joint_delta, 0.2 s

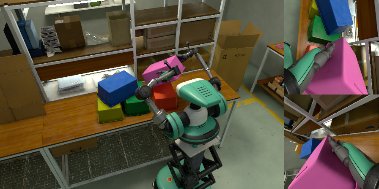R joints 86 45 -33 71 -74 86 -114, 593 -196 370, -22 95 -24, 87 8 -48, 0, tips 64 96 80, 23 81 105, 5 87 111, -13 77 105, -31 68 91. L joints 142 22 -93 106 -94 85 20, 503 -46 372, 75 -56 -35, -20 -71 68, 0, tips 65 -95 80, 23 -81 105, 5 -86 111, -14 -79 105, -31 -68 91. Torso joints 214. Base. Camera -705 826 1401, 67 -36 -65, -49 -87 -3

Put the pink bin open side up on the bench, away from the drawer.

R530507530496537527502500t500500500i500500500m500491501r500500501l500500500 L534458543441533531494500i500500500m500507501r500502502l500500500 B500500500
